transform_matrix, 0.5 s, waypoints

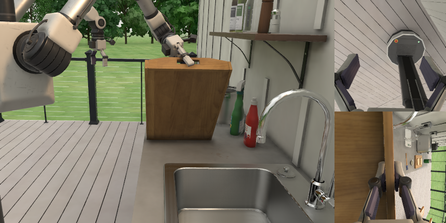R 509 -413 1297, -18 -84 -51, -40 -41 82, 11. L 564 248 1225, 0 0 -100, 0 -100 0, 96. Camera -278 -1055 1415, 70 66 -28, 69 -72 2
right matrix: 0.898 -0.398 -0.185 0.509 -0.355 -0.411 -0.840 -0.413 0.258 0.820 -0.511 1.297; gripper: 0.011
left matrix: 1.000 0.000 -0.003 0.564 0.000 -1.000 0.000 0.248 -0.003 0.000 -1.000 1.225; gripper: 0.096

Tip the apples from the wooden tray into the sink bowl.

right matrix: 0.923 -0.303 -0.239 0.470 -0.329 -0.296 -0.897 -0.494 0.201 0.906 -0.372 1.347; gripper: 0.000
left matrix: 1.000 0.000 -0.001 0.564 0.000 -1.000 0.001 0.248 -0.001 -0.001 -1.000 1.225
